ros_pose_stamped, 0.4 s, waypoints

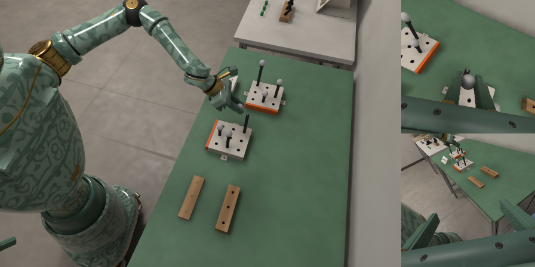R 278 -317 296, 52 70 -49, 80 -60 -3, 110. L 688 288 174, 71 5 -70, 7 -100 0, 22. Base. Camera 669 -350 907, -11 56 -82, 99 17 -1
right_pose: {position: {x: 0.2781, y: -0.3166, z: 0.2965}, orientation: {x: -0.775, y: -0.379, z: -0.447, w: 0.236}}
right_gripper: {position: 0.1100}
left_pose: {position: {x: 0.6885, y: 0.2883, z: 0.1743}, orientation: {x: -0.921, y: -0.031, z: -0.387, w: 0.015}}
left_gripper: {position: 0.0223}
base: {forward: 0.0000, left: 0.0000, turn_left: 0.000}

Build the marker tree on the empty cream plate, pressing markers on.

left_pose: {position: {x: 0.7051, y: 0.2893, z: 0.1720}, orientation: {x: -0.921, y: -0.031, z: -0.387, w: 0.015}}
left_gripper: {position: 0.0000}
base: {forward: -0.0001, left: -0.0002, turn_left: 0.000}
